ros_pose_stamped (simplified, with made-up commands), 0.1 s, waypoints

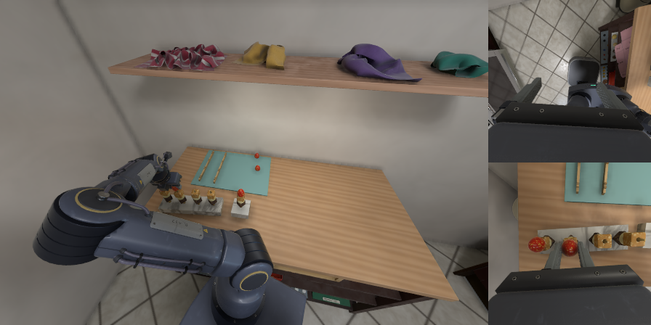R 500 -357 980, 13 -31 -94, -92 -39 0, 31. L 371 247 1284, 0 0 -100, 0 -100 0, 110. Base. Head -64 43. Camera 9 -74 1576, 32 -65 -69, -90 -44 0
right_pose: {position: {x: 0.4995, y: -0.3573, z: 0.9797}, orientation: {x: 0.823, y: -0.542, z: 0.142, w: 0.096}}
right_gripper: {position: 0.0309}
left_pose: {position: {x: 0.3707, y: 0.2469, z: 1.2844}, orientation: {x: 1.000, y: 0.000, z: -0.001, w: 0.000}}
left_gripper: {position: 0.1100}
base: {forward: 0.0000, left: 0.0000, turn_left: 0.000}
head: {pan: -1.119, tilt: 0.756}

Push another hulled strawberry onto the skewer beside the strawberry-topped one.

right_pose: {position: {x: 0.4985, y: -0.3605, z: 0.9663}, orientation: {x: 0.823, y: -0.542, z: 0.143, w: 0.096}}
right_gripper: {position: 0.0297}
left_pose: {position: {x: 0.3704, y: 0.2464, z: 1.2846}, orientation: {x: 1.000, y: 0.000, z: -0.001, w: 0.000}}
base: {forward: 0.0002, left: 0.0001, turn_left: 0.000}
head: {pan: -1.113, tilt: 0.756}
